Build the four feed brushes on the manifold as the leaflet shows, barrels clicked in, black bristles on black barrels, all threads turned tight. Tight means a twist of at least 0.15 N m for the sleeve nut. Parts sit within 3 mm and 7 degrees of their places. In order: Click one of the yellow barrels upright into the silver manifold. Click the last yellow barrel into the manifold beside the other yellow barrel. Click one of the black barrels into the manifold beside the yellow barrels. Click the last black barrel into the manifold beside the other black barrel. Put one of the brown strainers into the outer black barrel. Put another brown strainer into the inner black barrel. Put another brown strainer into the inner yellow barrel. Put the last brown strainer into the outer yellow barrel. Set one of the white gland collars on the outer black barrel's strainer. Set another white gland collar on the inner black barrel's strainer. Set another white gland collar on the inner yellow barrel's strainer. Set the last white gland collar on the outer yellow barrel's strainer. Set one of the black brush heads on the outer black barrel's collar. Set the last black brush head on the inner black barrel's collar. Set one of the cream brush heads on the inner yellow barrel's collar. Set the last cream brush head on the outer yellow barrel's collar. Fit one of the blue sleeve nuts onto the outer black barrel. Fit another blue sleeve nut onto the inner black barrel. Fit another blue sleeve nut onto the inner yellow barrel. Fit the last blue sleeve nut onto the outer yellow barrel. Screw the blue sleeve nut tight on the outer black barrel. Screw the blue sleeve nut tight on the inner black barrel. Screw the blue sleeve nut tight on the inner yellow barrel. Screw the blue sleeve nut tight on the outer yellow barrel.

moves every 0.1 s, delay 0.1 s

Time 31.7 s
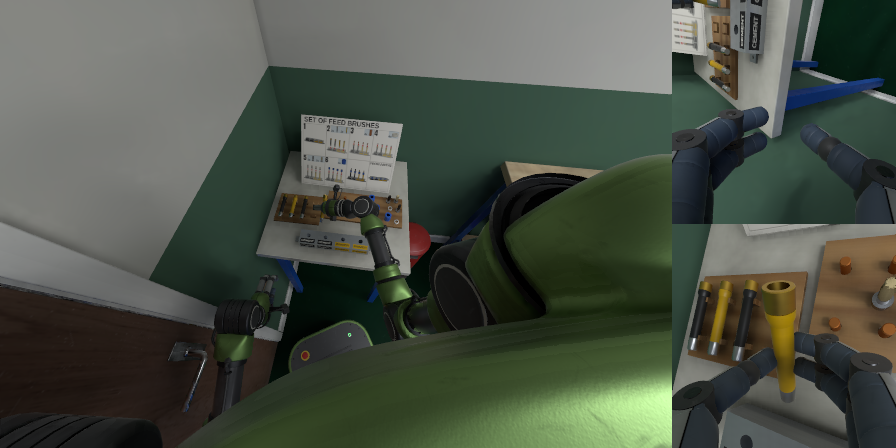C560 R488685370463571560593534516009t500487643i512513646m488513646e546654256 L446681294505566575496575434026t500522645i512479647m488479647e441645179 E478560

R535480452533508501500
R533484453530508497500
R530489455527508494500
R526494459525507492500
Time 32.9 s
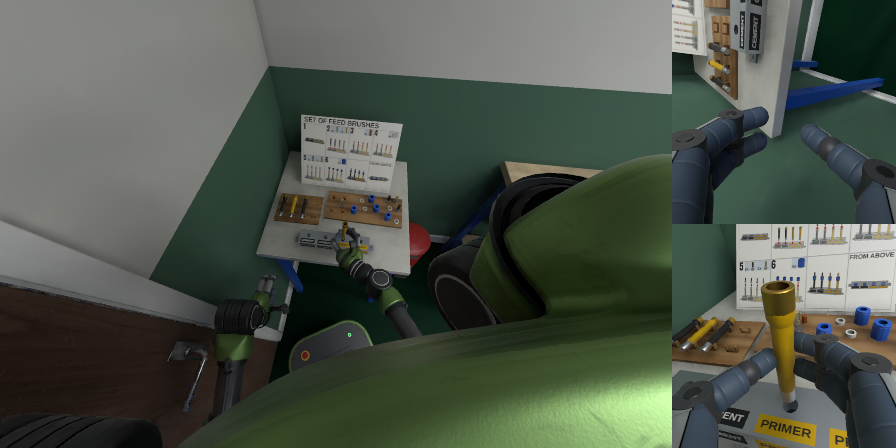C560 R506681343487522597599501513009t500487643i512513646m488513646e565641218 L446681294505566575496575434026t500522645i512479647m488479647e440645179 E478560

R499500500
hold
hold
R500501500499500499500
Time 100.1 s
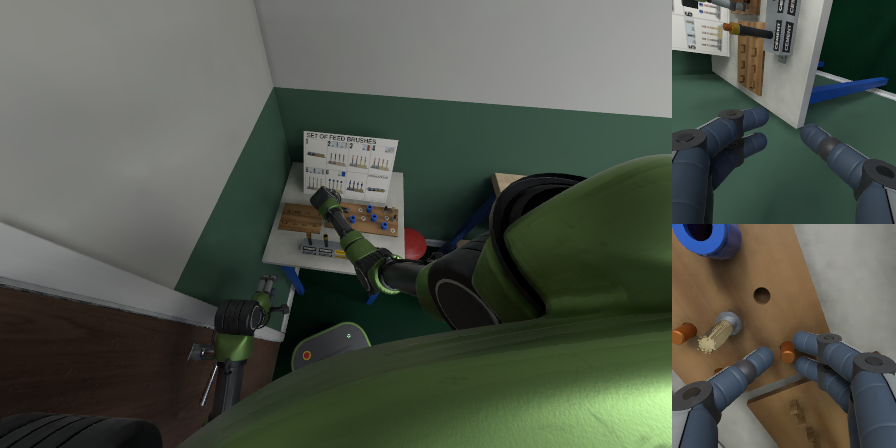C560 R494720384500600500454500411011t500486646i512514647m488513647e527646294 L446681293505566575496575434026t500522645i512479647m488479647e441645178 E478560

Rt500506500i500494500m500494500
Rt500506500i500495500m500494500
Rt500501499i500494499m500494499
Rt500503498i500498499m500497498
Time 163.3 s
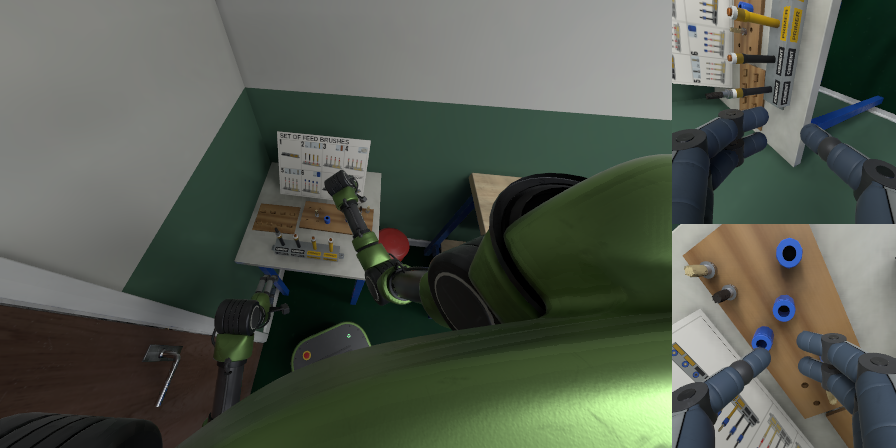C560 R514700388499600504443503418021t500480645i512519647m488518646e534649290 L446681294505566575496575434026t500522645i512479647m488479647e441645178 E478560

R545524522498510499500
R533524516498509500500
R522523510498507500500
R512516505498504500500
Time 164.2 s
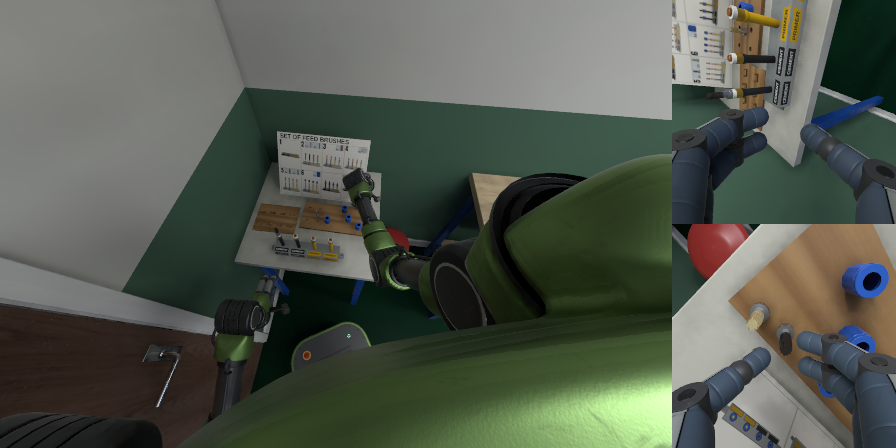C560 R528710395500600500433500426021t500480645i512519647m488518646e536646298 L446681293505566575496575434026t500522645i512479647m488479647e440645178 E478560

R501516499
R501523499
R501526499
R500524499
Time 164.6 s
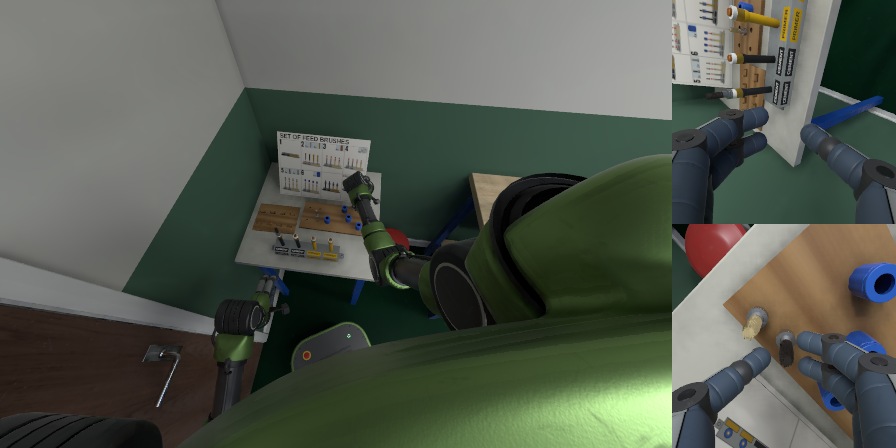C560 R528717395500600500433500426021t500480645i512519647m488518646e536646298 L446681293505566575496575434026t500522645i512479647m488479647e440645178 E478560

R500520499
R500512499
hold
hold
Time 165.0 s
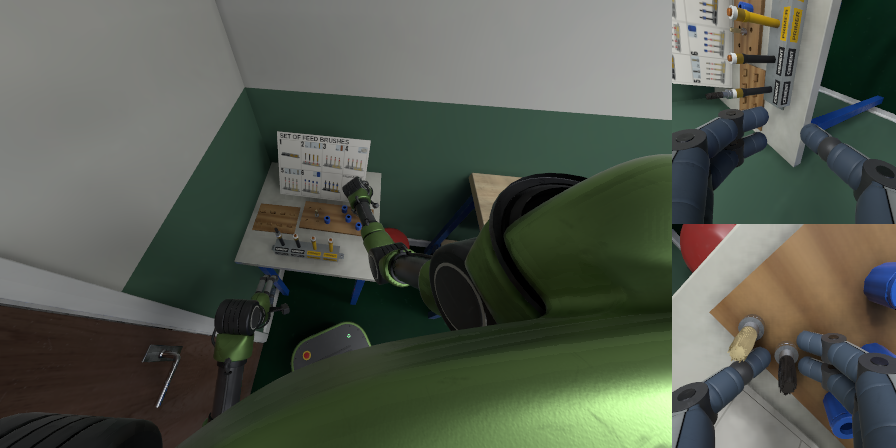C560 R528722394500600500433500426021t500481645i512519647m488518646e535645300 L446681293505566575496575434026t500522645i512479647m488479647e440645178 E478560

hold
Rt500504500i500496500m500497500
Ri500495500m500496500
Rt500505500m500496500
Rt500505500i500495500m500496500
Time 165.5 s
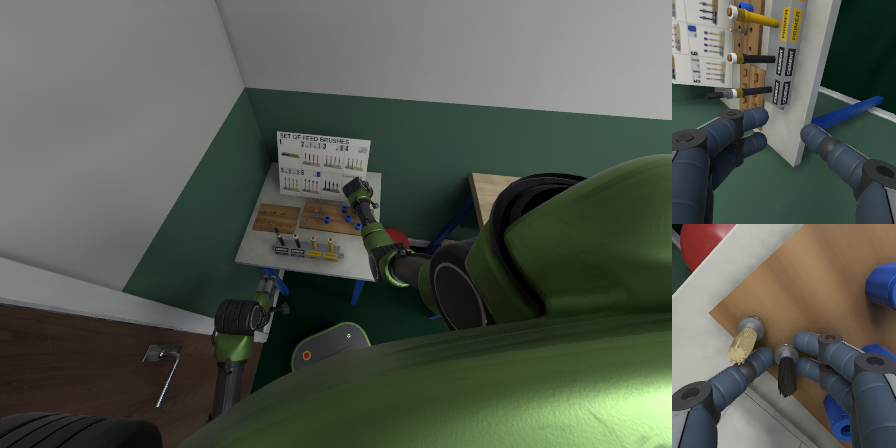C560 R528722395500600500433500426014t500484645i512515647m488516646e535645300 L446681293505566575496575434026t500522645i512479647m488479647e440645178 E478560

Rt500499500i500495500m500501500
Rt500499500i500495500
Rt500503499i500499499m500498499
hold
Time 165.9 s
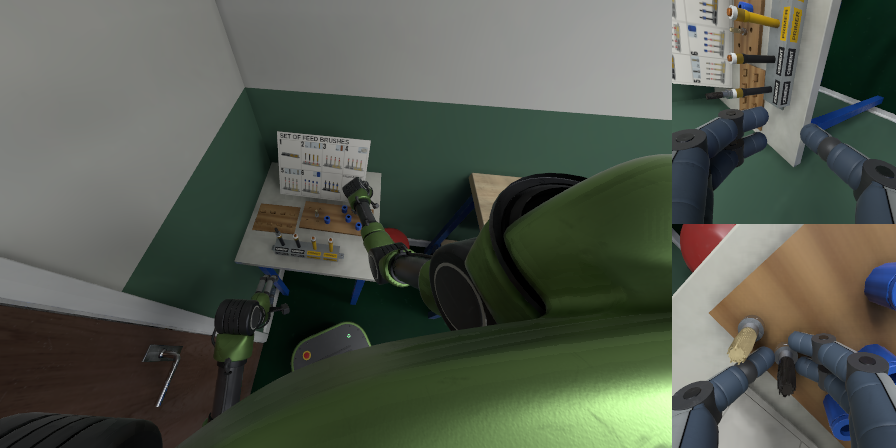C560 R528722395500600500433500426013t500484646i512511647m488516646e535645300 L446681294505566575496575434026t500522645i512479647m488479647e441645178 E478560

R500499499
R499491499
R496482499501499500500
R486472495502496500500
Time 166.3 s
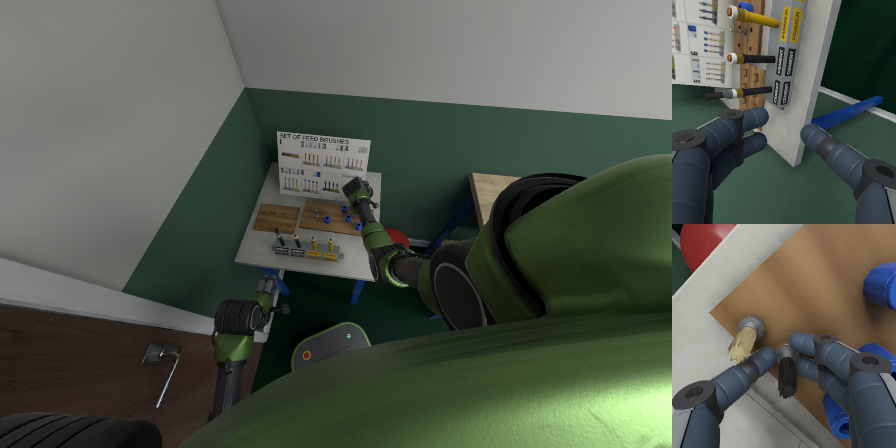C560 R528720394500600500433500426012t500486645i512513646m488516646e535646299 L446681293505566575496575434026t500522645i512479647m488479647e440645178 E478560

R473466488502493500500
R461465477501491500500
R453465469500491500500
R450468463499492500500
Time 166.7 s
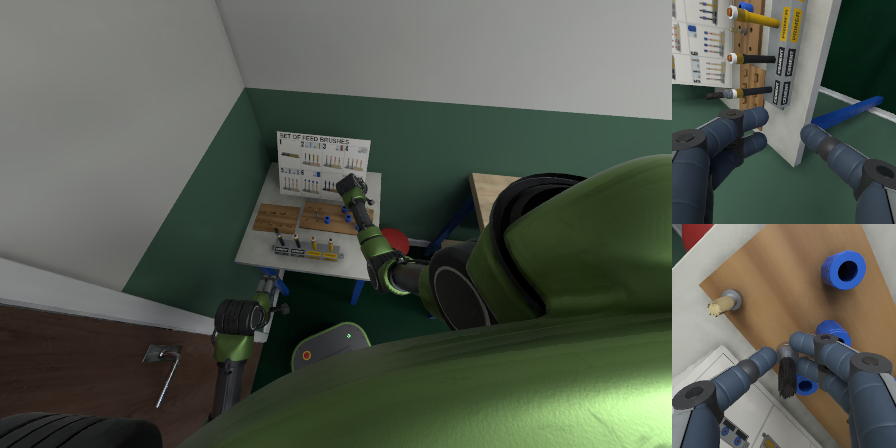C560 R517709389500600502440502420012t500486645i512513646m488516646e534648292 L446681293505566575496575434026t500522645i512479647m488479647e440645178 E478560

R448470461498492500500
R448472460498492500500
R448474459499492501500
R447474459499493501500
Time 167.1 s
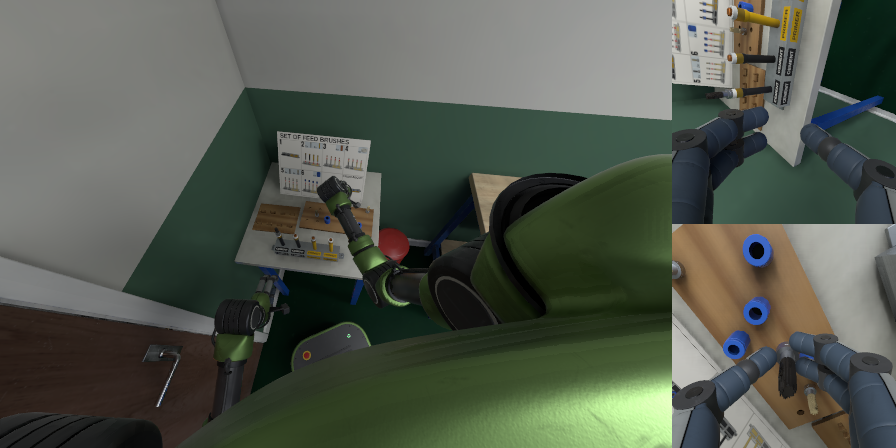C560 R500700376500600501447501415012t500486645i512513646m488516646e532650285 L446681294505566575496575434026t500522645i512479647m488479647e441645178 E478560

R447474459499493501500
R446474460499492500500
R446475460499492500500
R446475461500492501500
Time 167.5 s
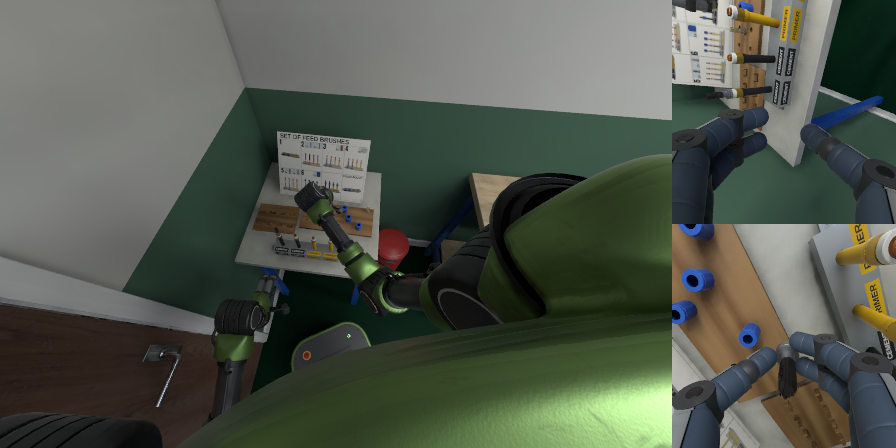C560 R482691363500600501455501411012t500486645i512513646m488516646e528650281 L446681294505566575496575434026t500522645i512479647m488479647e441645179 E478560

R448476462500492501500
R453479465500493501500
R458483469500494501500
R466490475499495500500
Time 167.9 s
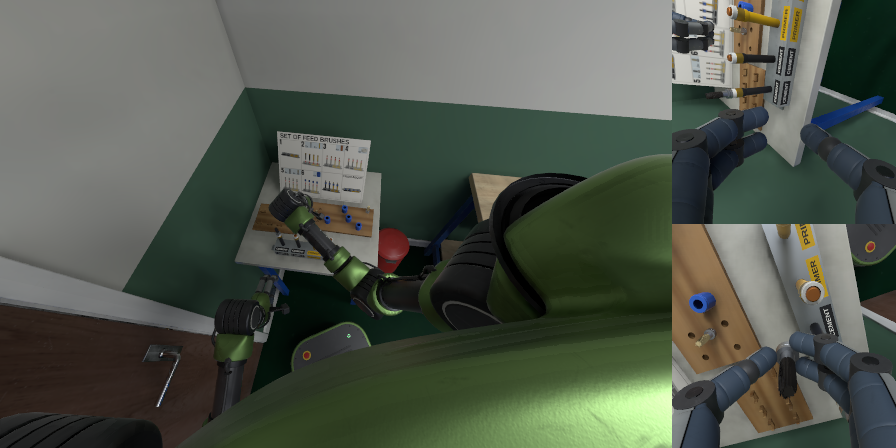C560 R466684352499600501462501407012t500486645i512513646m488516646e523650280 L446681294505566575496575434026t500522645i512479647m488479647e441645179 E478560

R474495481499496500500
R485499488499497500500
hold
hold
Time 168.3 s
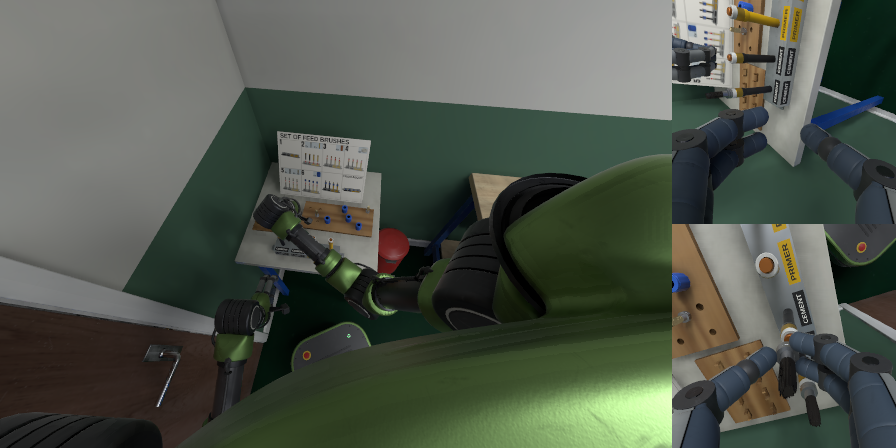C560 R459684347500600500466500406012t500486645i512513646m488516646e520649280 L447681294505566575496575434026t500522645i512479647m488479647e441645179 E478560

hold
hold
R501504499
R500509499
R500513499500500501500
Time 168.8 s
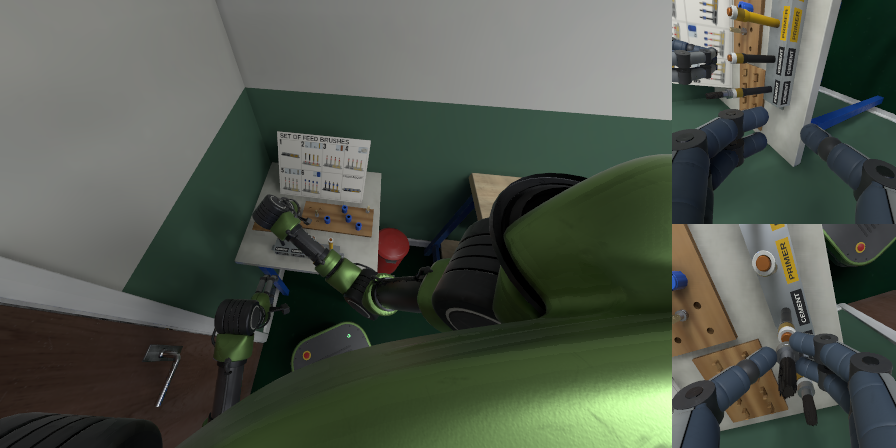C560 R459684347499600500466500406012t500486645i512513646m488516646e520649280 L446681294505566575496575434026t500522645i512479647m488479647e441645179 E478560

R501514499
R501514499
R501513499
R501509499501500500500
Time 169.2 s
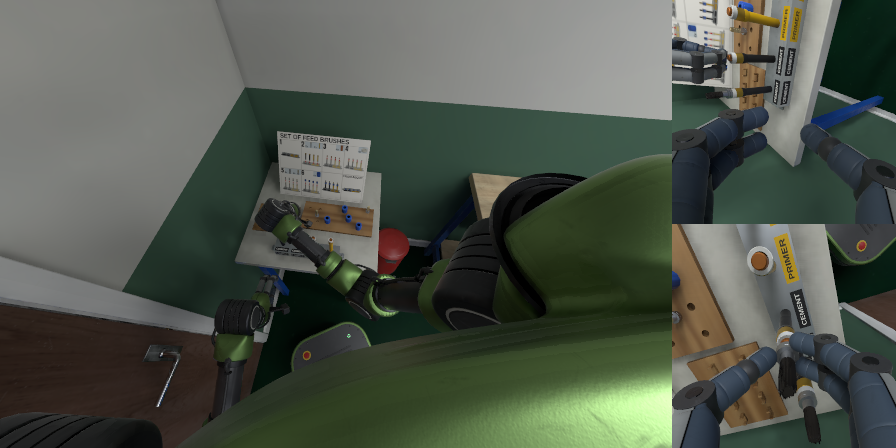C560 R459689347499600500466500406012t500486645i512513646m488516646e521649279 L446681294505566575496575434026t500522645i512479647m488479647e441645179 E478560

hold
hold
hold
Rt500501500
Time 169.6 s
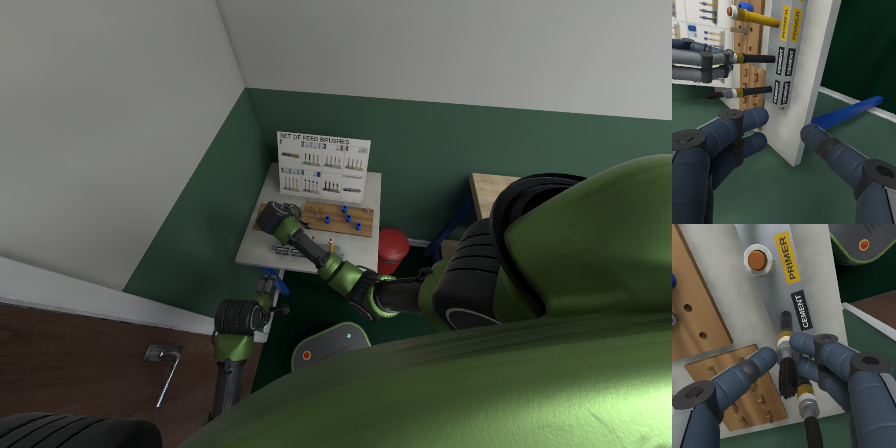C560 R458691347499600501466501406012t500486645i512513646m488516646e521649279 L446681294505566575496575434026t500522645i512479647m488479647e441645179 E478560

R501499500500499500500t500501500i500500501m500500501
R501490500t500498500i500502500m500502500
R501479500500500501500t500497500i500503500m500503500
R503462500501501502500t500496500i500504500m500503500
R507452502502503504500i500504500m500502500
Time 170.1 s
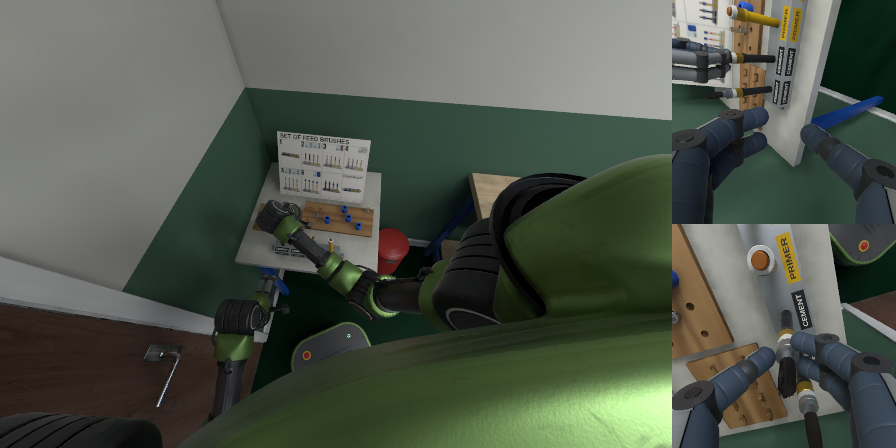C560 R459687347498600501467500406016t500483646i512515646m488518647e521649279 L446681294505566575496575434026t500522645i512479647m488479647e441645179 E478560

R524461512504505506500t500498500m500501500
R541480523504508506500
R555501531504510504500t500499500i500501500
R560514535503511501500
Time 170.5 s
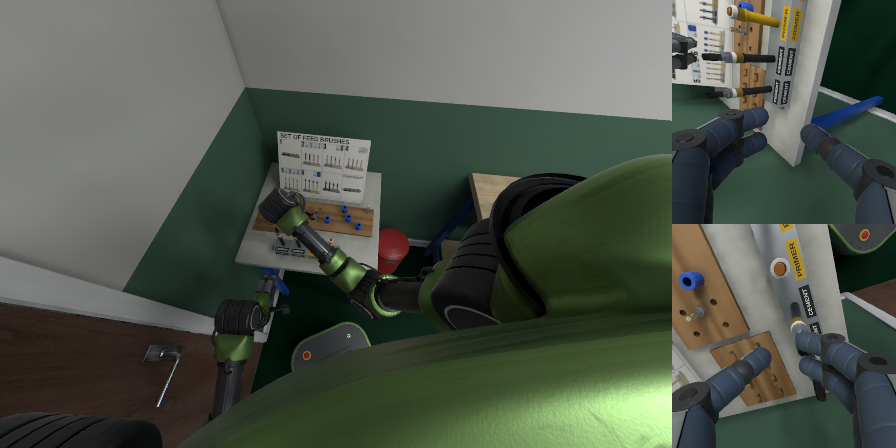C560 R467676352493600505461502408021t500481646i512518647m488519647e526650279 L447681294505566575496575434026t500522645i512479647m488479647e441645179 E478560

R562521536501512499500
R561523536500511499500
R561524536500511498500
R560525535500511498500
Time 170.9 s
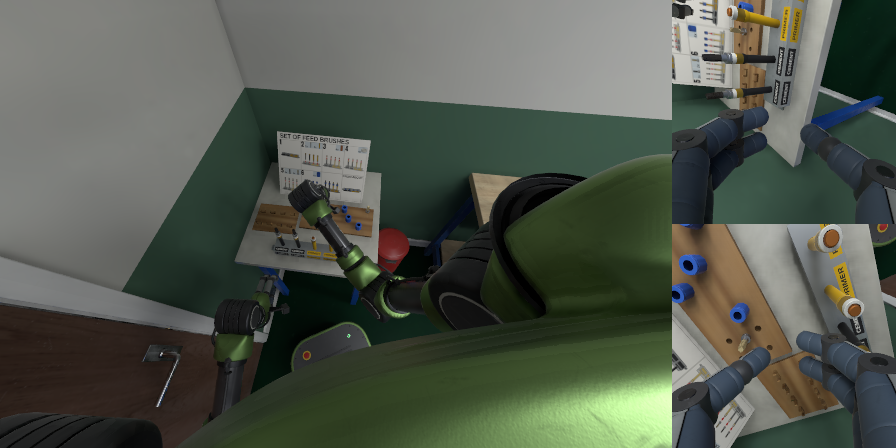C560 R488684366494600507448502415021t500480646i512518647m488519647e532651279 L446681294505566575496575434026t500522645i512479647m488479647e441645179 E478560

R561525535500511498500
R561525535500511498500
R561525535499511498500
R560526535499511498500
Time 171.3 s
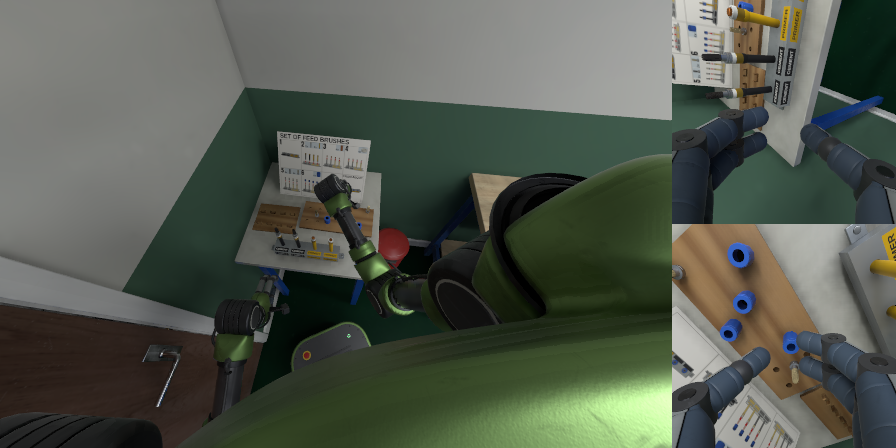C560 R506691376496600507439503421022t500480646i512518647m488519647e535651283 L446681294505566575496575434026t500522645i512479647m488479647e441645179 E478560

R560526535499511498500
R559527534499510498500
R554526531498510498500
R547527527497509498500
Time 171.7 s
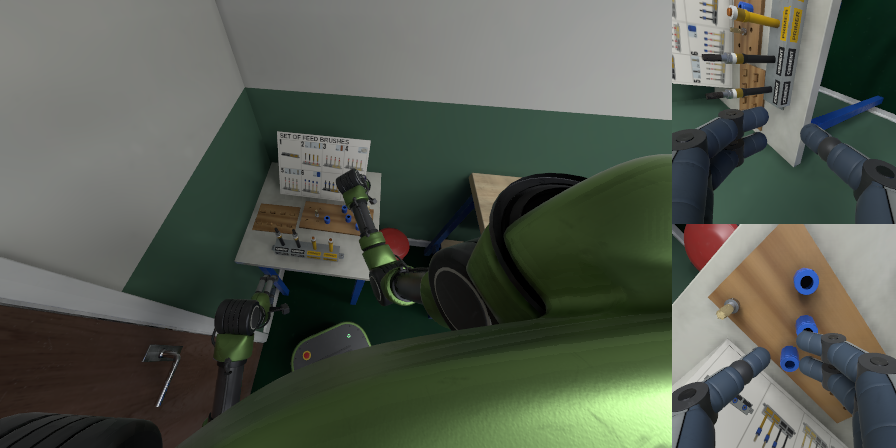C560 R525700388498600505430502429022t500480646i512518647m488519647e537649290 L446681294505566575496575434026t500522645i512479647m488479647e441645178 E478560

R534526520497507499500
R523524513497506499500
R512516506
hold
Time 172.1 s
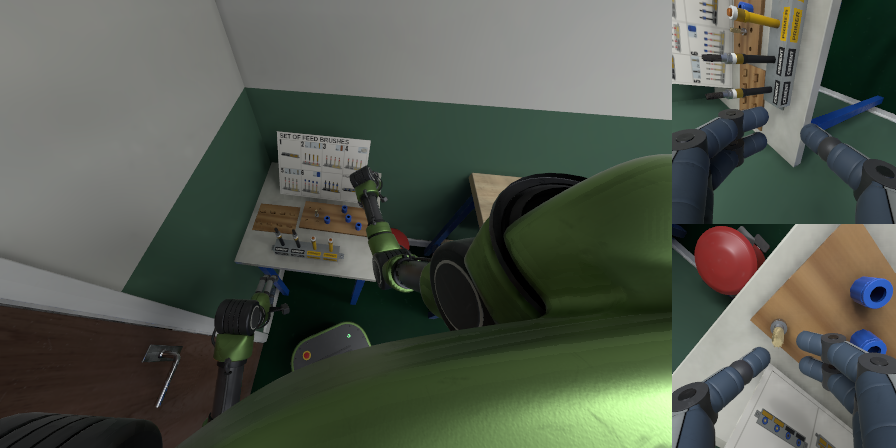C560 R536709394500600501424500435022t500480646i512518647m488519647e538646298 L446681293505566575496575434026t500522645i512479647m488479647e440645178 E478560

hold
R500500498500500500500
hold
R500500499
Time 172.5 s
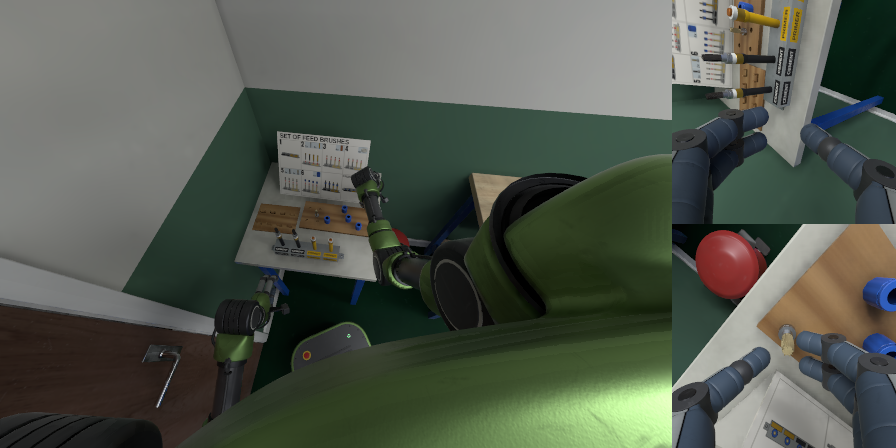C560 R537710395500600500424500435022t500480646i512518647m488519647e538646298 L446681293505566575496575434026t500522645i512479647m488479647e440645178 E478560

hold
R500504500
R499512499
R499520499
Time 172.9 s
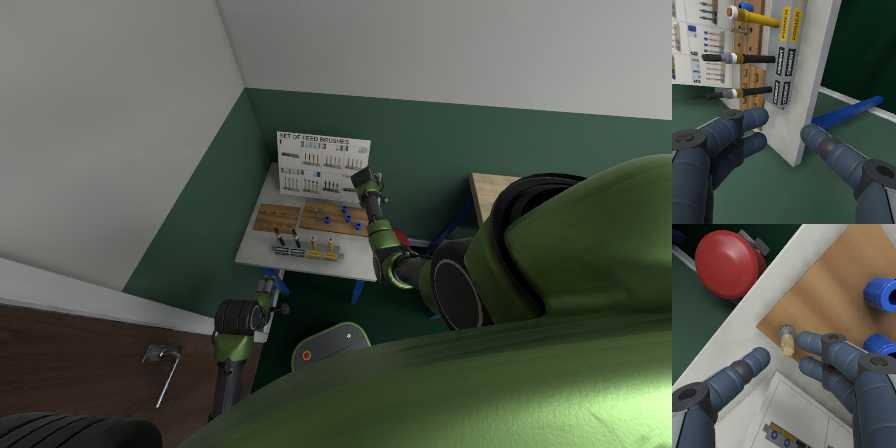C560 R537712395500600500424500435022t500480646i512518647m488519647e538646299 L446681293505566575496575434026t500522645i512479647m488479647e440645178 E478560

R499525499
R500525499
R500522499
R500516499
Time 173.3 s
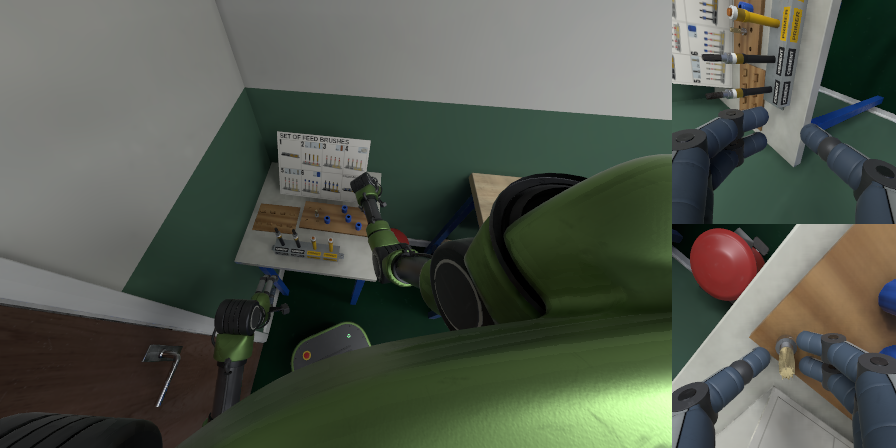C560 R537720395500600500424500435022t500480646i512518647m488519647e538645300 L446681293505566575496575434026t500522645i512479647m488479647e440645178 E478560

hold
hold
hold
hold
hold
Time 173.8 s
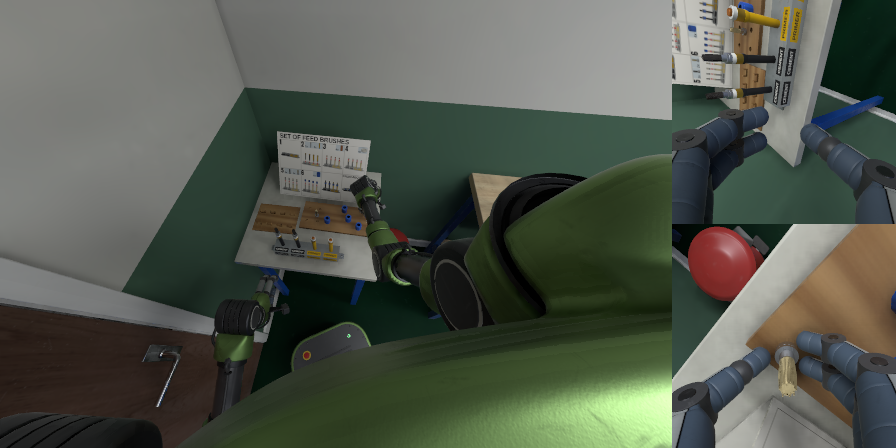C560 R537722395500600500424500435022t500480646i512518647m488519647e538645301 L446681293505566575496575434026t500522645i512479647m488479647e440645178 E478560

Rt500504500i500496500m500495500
Rt500505500i500495500
Rt500505500i500495500m500495500
Rt500505500i500495500m500494500
Rt500501500i500495500m500499500
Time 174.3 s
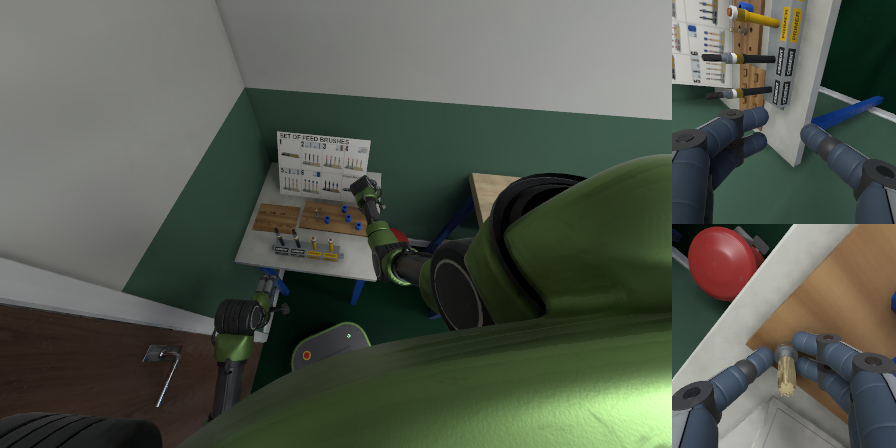C560 R537722395500600500424500435013t500484646i512514647m488515647e538645301 L446681293505566575496575434026t500522645i512479647m488479647e440645178 E478560

Ri500495500
Rt500504499i500499499m500497499
hold
R500499499
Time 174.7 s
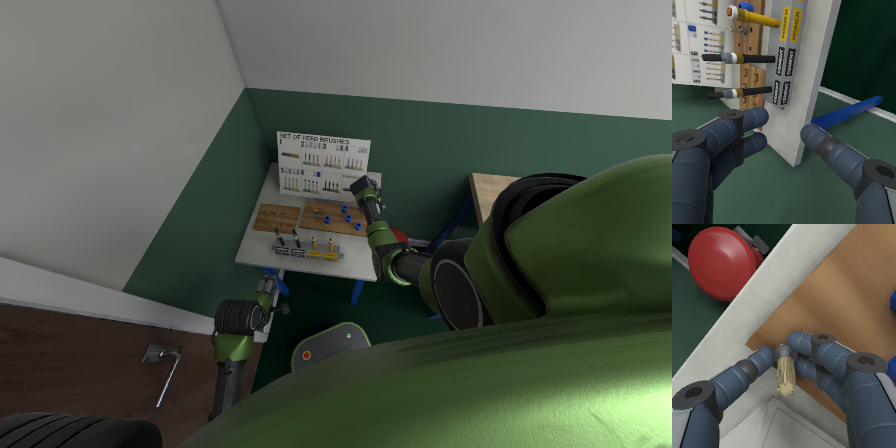C560 R537722395500600500424500435012t500484646i512512647m488514647e538645301 L446681294505566575496575434026t500522645i512479647m488479647e441645179 E478560

R500491499
R498480497
R487469490500499500500
R475463479500497500500
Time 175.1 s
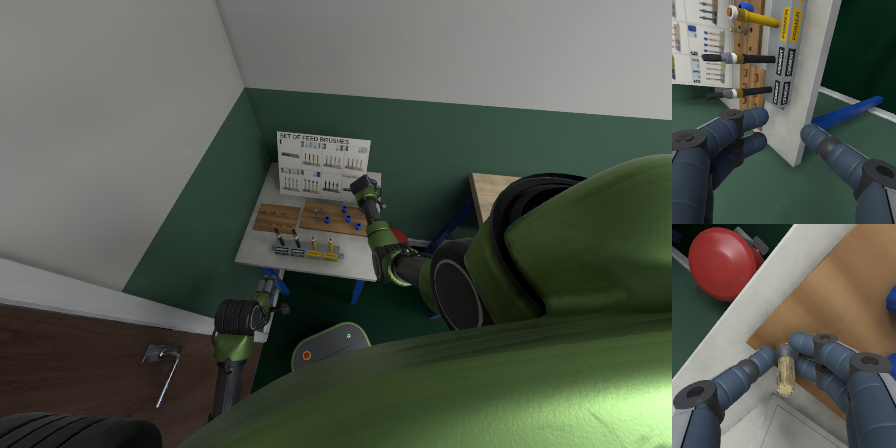C560 R536719394500600500424500435011t500485646i512513647m488514647e538646298 L446681293505566575496575434026t500522645i512479647m488479647e440645178 E478560

R462463467500496500500
R453465459500495500500
R448468455500495500500
R446470454499494500500
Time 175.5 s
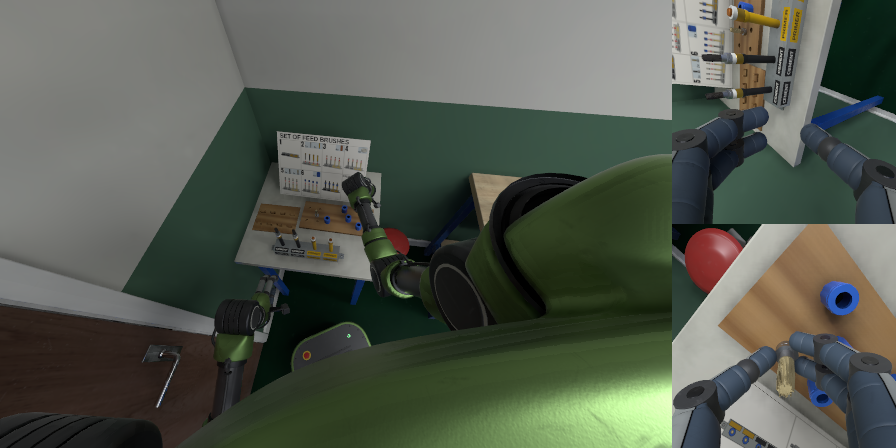C560 R524707384500600501427501432011t500485646i512513647m488514647e536650288 L446681293505566575496575434026t500522645i512479647m488479647e440645178 E478560

R446471454499494500500
R446471454499493500500
R445471454499493500500
R445471453499493501500
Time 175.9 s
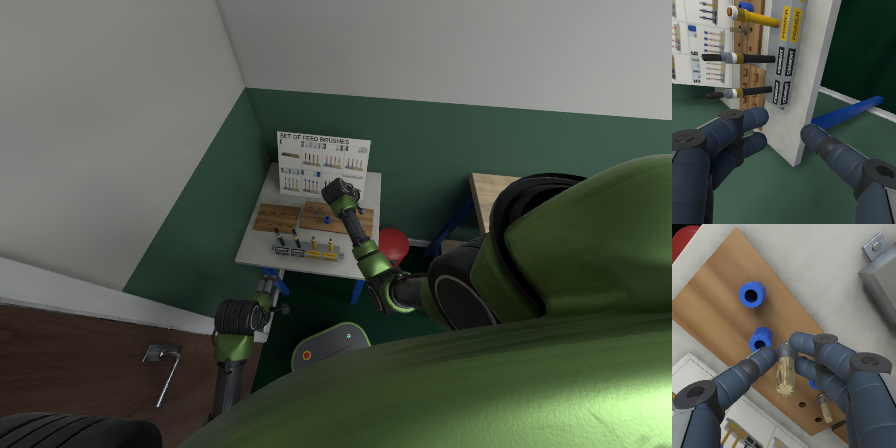C560 R506697370501600501432501427011t500485646i512513647m488514647e534652280 L446681294505566575496575434026t500522645i512479647m488479647e441645179 E478560

R446471453499493501500
R448472454499493500500
R452474458499494500500
R457477463499494501500
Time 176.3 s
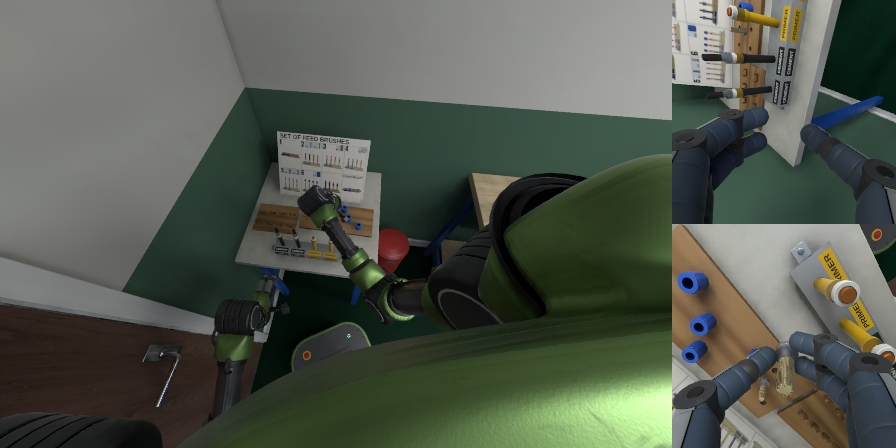C560 R489688355501600500438501422011t500485646i512513647m488514647e531652276 L446681294505566575496575434026t500522645i512479647m488479647e441645179 E478560

R466485470499495501500
R475492477500496501500
R485497485
R493499492
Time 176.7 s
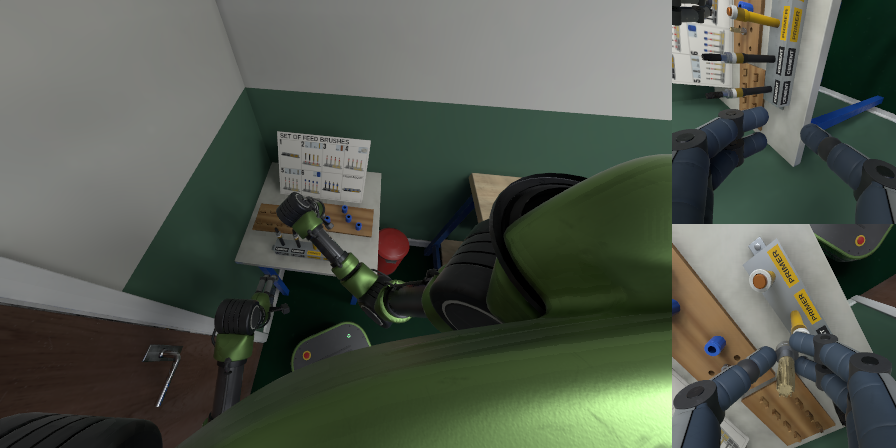C560 R478683345500600500442500418011t500485646i512513647m488514647e529652275 L446681294505566575496575434026t500522645i512479647m488479647e441645179 E478560

hold
hold
hold
R500504499501499500500
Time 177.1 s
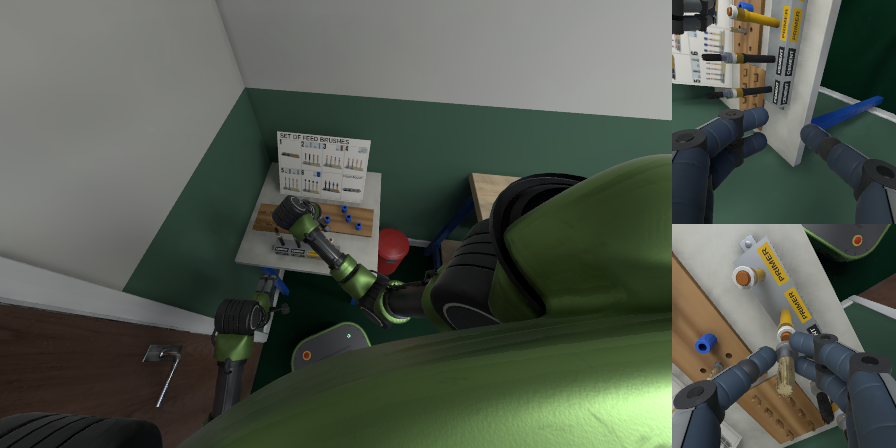C560 R476683344500600500443500418011t500485646i512513647m488514647e529652275 L446681294505566575496575434026t500522645i512479647m488479647e441645179 E478560

R500509498503499499500
R500513498
R500514498503500500500
R500514499
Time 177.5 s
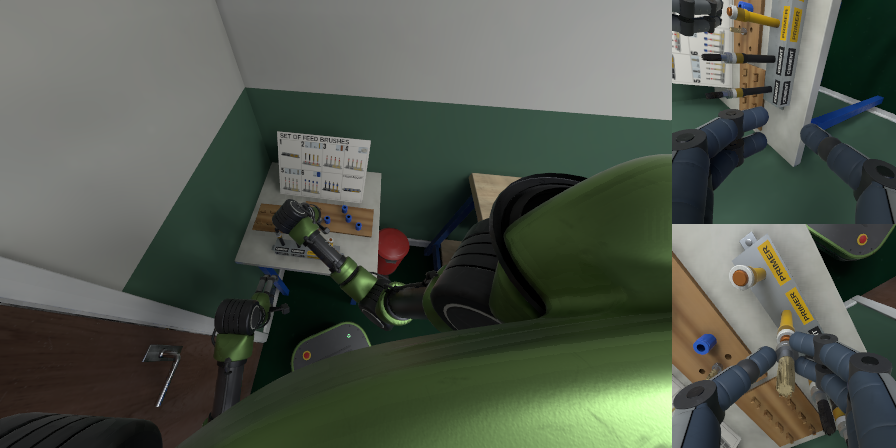C560 R476687344501600503443503418011t500485646i512513647m488514647e530652274 L446681294505566575496575434026t500522645i512479647m488479647e441645179 E478560

R501513499
hold
R501504499
hold
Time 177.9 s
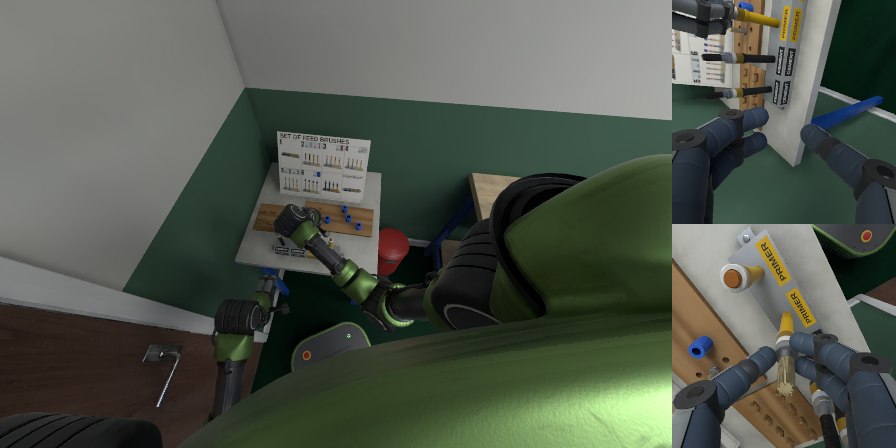C560 R476690344500600504443503418011t500485646i512513646m488514647e531652273 L446681294505566575496575434026t500522645i512479647m488479647e441645179 E478560

hold
Rt500502499i500499500m500497499
R501499499t500501500m500499500
R501491499t500499500i500501500m500501500
R501479500t500498500i500502500m500503500
R501462501502498501500t500497500i500504500m500504500
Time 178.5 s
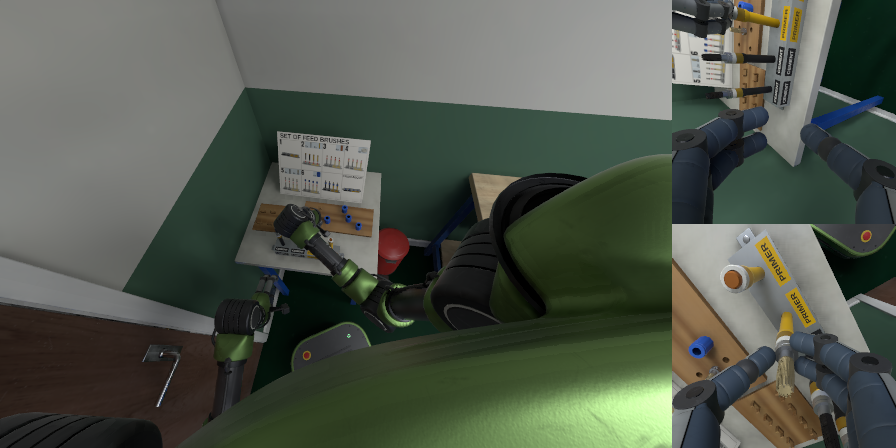C560 R476688344500600504443503418014t500484646i512514647m488516647e530652273 L446681294505566575496575434026t500522645i512479647m488479647e441645179 E478560

R501452505503495503500t500496500i500505500m500505500
R502461523504490504500m500503500
R502480542505485503500m500501499
R502505556504484501500t500499499
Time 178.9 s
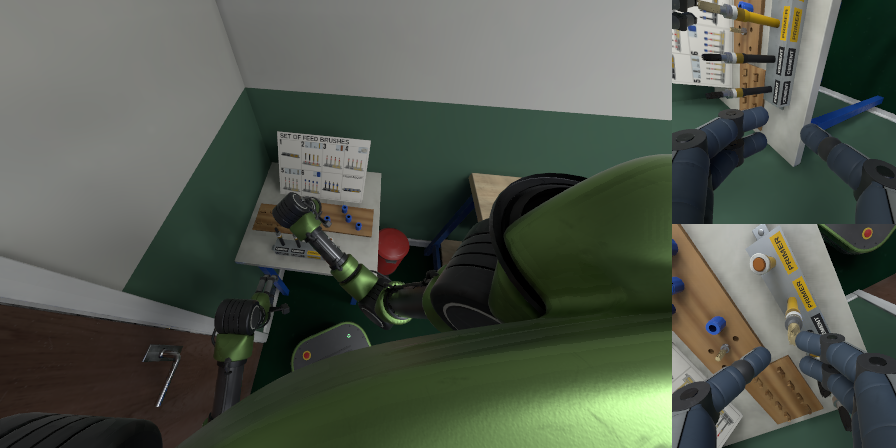C560 R476676351496600507451504413022t500480646i512518647m488520647e529652276 L446681294505566575496575434026t500522645i512479647m488479647e441645179 E478560

R500524560502484499500
R498537561500485497500
R498544559499485497500
R498547557498484497500
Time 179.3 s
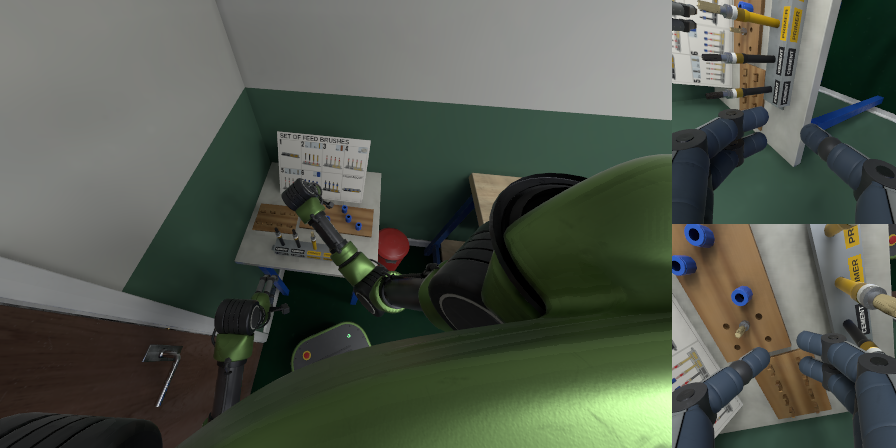C560 R476686370498600507467506406022t500480645i512519647m488519646e525649285 L446681294505566575496575434026t500522645i512479647m488479647e441645179 E478560

R499548553498484498500
R500547546497484498500
R500546537497486498500
R500541524497489499500m500499500
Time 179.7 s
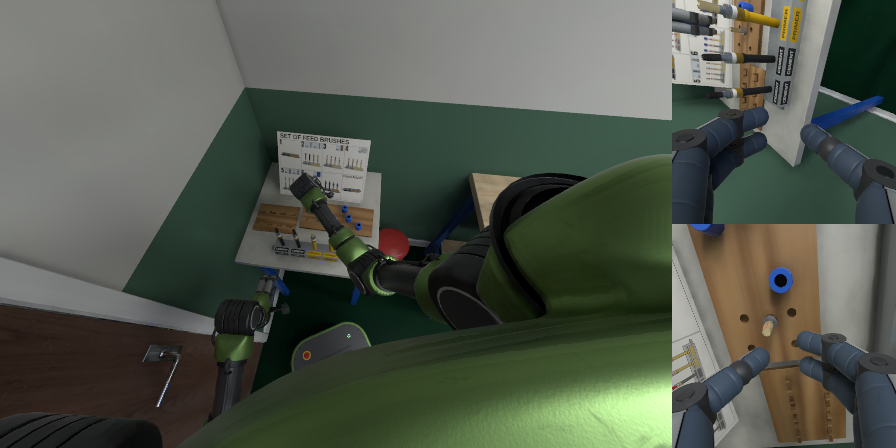C560 R475701386500600503485503401022t500480645i512519647m488519646e521644296 L446681293505566575496575434026t500522645i512479647m488479647e441645178 E478560

R500534513497492500500
R501522504
R501511501
R501504499500499500500
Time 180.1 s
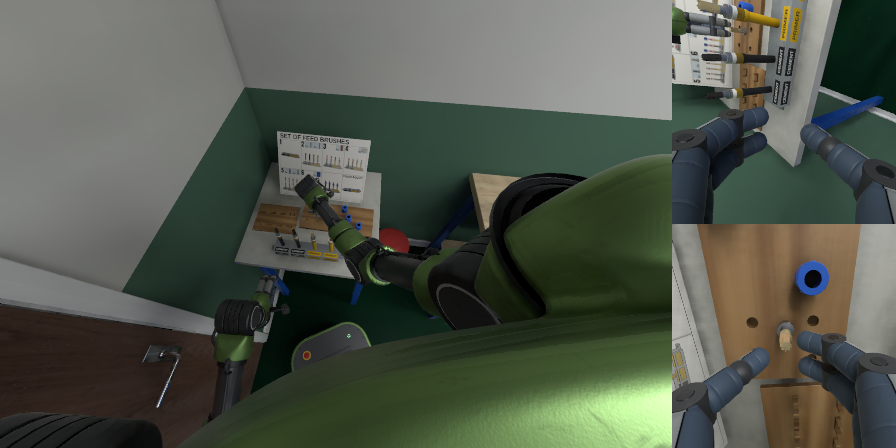C560 R475710390500600500491500400022t500480645i512519647m488518646e520642300 L446681293505566575496575434026t500522645i512479647m488479647e441645178 E478560

hold
hold
hold
R501508499
R502516499
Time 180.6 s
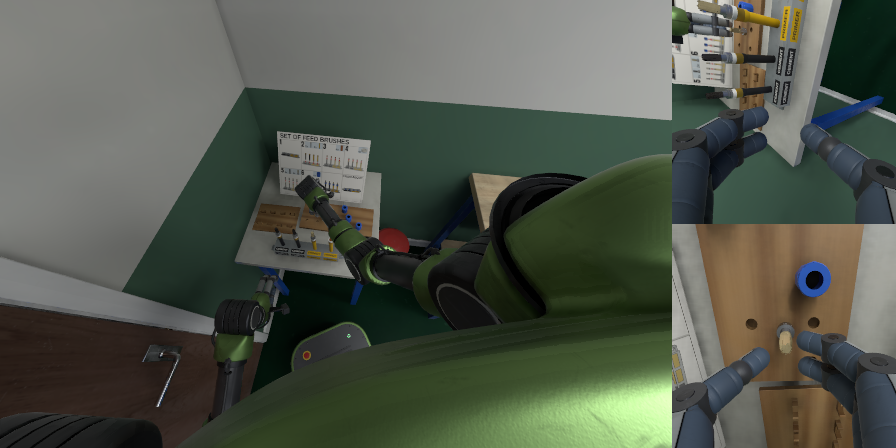C560 R475711390500600500492500400022t500480645i512519647m488518646e520642300 L446681293505566575496575434026t500522645i512479647m488479647e441645178 E478560

R502524498
R502526499
R501524499
R501520499
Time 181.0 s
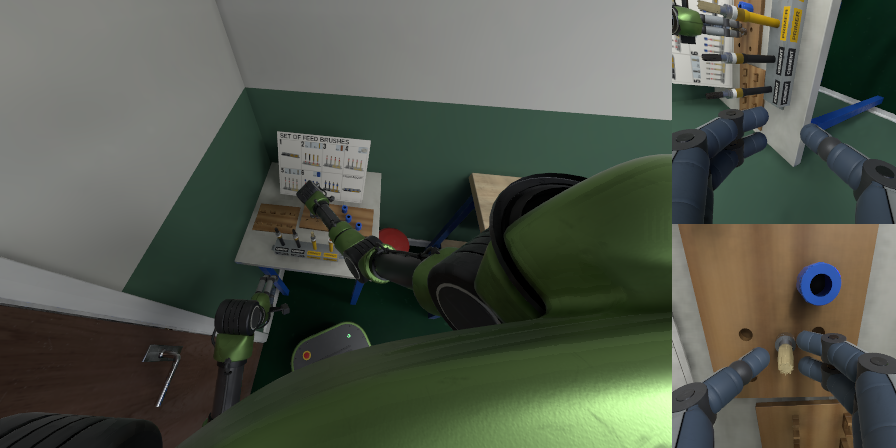C560 R476719390500600500492500400022t500480645i512519647m488518646e519641302 L446681293505566575496575434026t500522645i512479647m488479647e441645178 E478560

R501512499
hold
hold
hold
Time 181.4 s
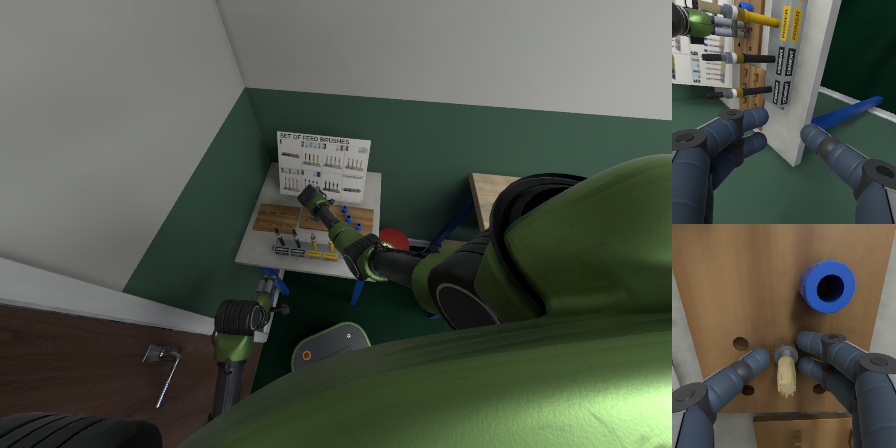C560 R476722390500600500492500400022t500480645i512519647m488518646e519640302 L446681293505566575496575434026t500522645i512479647m488479647e441645178 E478560

Rt500504500i500496500m500496500
Ri500495500
Rt500504500i500495500m500495500
Rt500504500i500495500m500495500
Rt500504500i500495500m500495500
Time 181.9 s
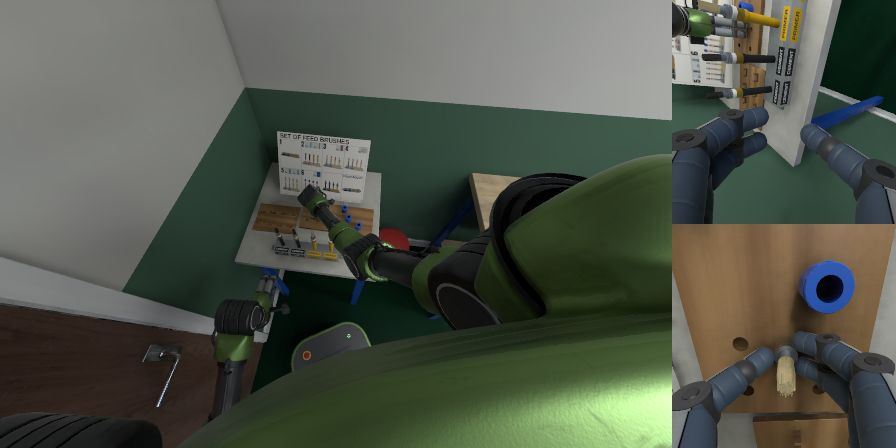C560 R476722390500600500492500400013t500484645i512514647m488514647e519640302 L446681293505566575496575434026t500522645i512479647m488479647e441645178 E478560

Rt500499500i500495500m500501500
Rt500502499i500499499m500498499
hold
R500499499m500497499
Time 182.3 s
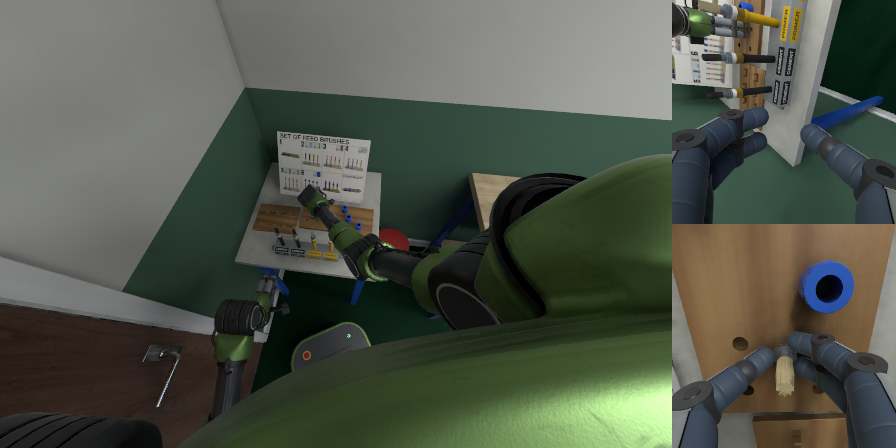C560 R476722390500600500492500400012t500484645i512512647m488514647e519640302 L446681293505566575496575434026t500522645i512479647m488479647e441645178 E478560

R500492499
R501482499501500500500i500499500
R503468495502501501500
R506458487
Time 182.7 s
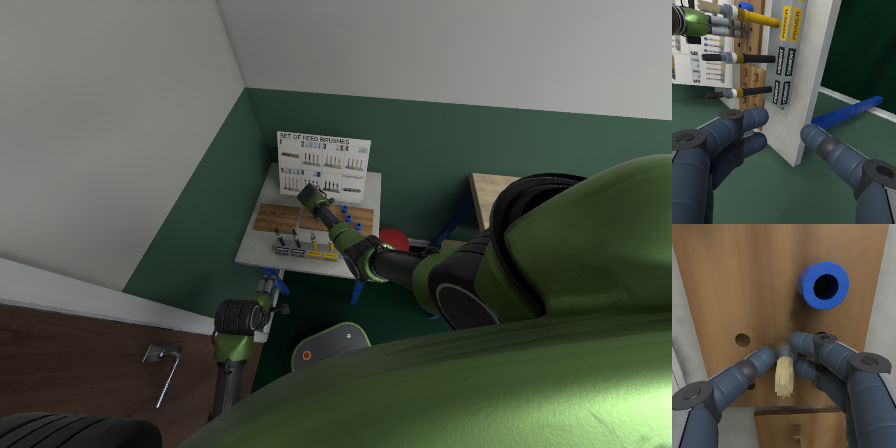C560 R476718389500600501492501400012t500484645i512512647m488514647e520642300 L446681293505566575496575434026t500522645i512479647m488479647e441645178 E478560

R512454475501502501500
R517455462500503500500
R522457453499503499500
R523460448499503499500
